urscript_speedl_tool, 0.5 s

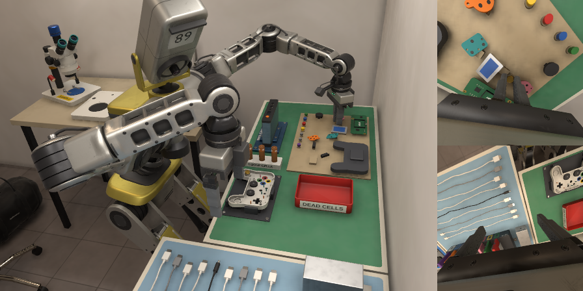R -26 490 588, 0 100 0, 39 0 92, 110. L 362 709 1198, 0 100 0, -16 0 99, 15. Base. Camera 738, -5 54 84, 100 9 0

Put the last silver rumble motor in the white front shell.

speedl(in_tool([0.000, 0.000, 0.000, 0.00, 0.00, 0.00]), a=5) # right
rq_move(0) # right
speedl(in_tool([0.001, -0.002, -0.030, 0.00, 0.00, -0.01]), a=5) # left
rq_move(230) # left
set_base([0.000, 0.000, 0.000])
